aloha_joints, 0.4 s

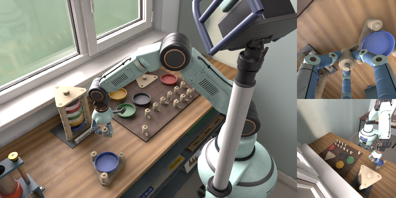R joints -33 39 89 -4 48 -80, 468 307 147, 1 -1 -100, -44 90 -2, 23, tips 0 -19 146, 17 10 146, -18 10 146. Torso joints 318. Base. Camera -195 761 1041, 50 -56 -66, -74 -67 2
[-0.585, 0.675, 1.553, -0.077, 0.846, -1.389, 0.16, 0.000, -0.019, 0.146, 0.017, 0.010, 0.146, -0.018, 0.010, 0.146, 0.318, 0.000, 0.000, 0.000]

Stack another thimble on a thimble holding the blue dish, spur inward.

[-0.690, 0.777, 1.367, -0.072, 0.932, -1.226, 0.06, 0.000, 0.003, 0.134, -0.010, -0.006, 0.128, 0.010, -0.005, 0.128, 0.318, 0.000, 0.000, 0.000]
